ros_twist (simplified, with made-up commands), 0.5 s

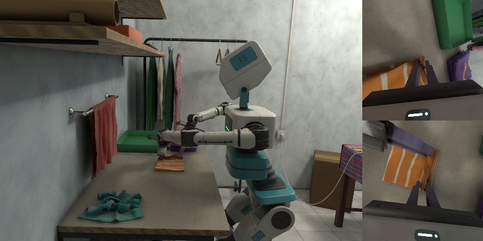R 394 -287 754, 31 36 -88, 12 -93 -34, 20. L 510 -270 750, 9 -67 -73, -10 -74 67, 20. Base. Camera 398 1457 1349, 0 -98 -20, -100 0 3

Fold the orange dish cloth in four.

right_twist: {linear: {x: -0.001, y: -0.034, z: -0.003}, angular: {x: 0.00, y: 0.00, z: 0.00}}
right_gripper: {position: 0.020}
left_twist: {linear: {x: 0.001, y: -0.033, z: 0.003}, angular: {x: -0.07, y: -0.05, z: 0.00}}
left_gripper: {position: 0.020}
cmd_vel: {linear: {x: 0.000, y: 0.000}, angular: {z: 0.000}}
